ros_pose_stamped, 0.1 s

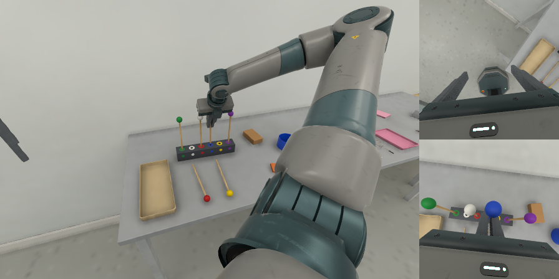R 476 -625 164, 37 -33 -87, -66 -75 0, 6. L 603 -12 321, 0 0 -100, 0 -100 0, 128. Camera 104 -75 580, 45 -66 -60, -83 -56 0
right_pose: {position: {x: 0.4759, y: -0.6252, z: 0.1644}, orientation: {x: 0.903, y: -0.341, z: 0.242, w: 0.093}}
right_gripper: {position: 0.0059}
left_pose: {position: {x: 0.6027, y: -0.0122, z: 0.3211}, orientation: {x: -1.000, y: 0.000, z: 0.001, w: 0.001}}
left_gripper: {position: 0.1280}

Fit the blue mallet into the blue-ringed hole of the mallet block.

right_pose: {position: {x: 0.4767, y: -0.6264, z: 0.1577}, orientation: {x: 0.903, y: -0.342, z: 0.243, w: 0.093}}
right_gripper: {position: 0.0000}
left_pose: {position: {x: 0.6023, y: -0.0118, z: 0.3214}, orientation: {x: -1.000, y: 0.000, z: 0.002, w: 0.001}}
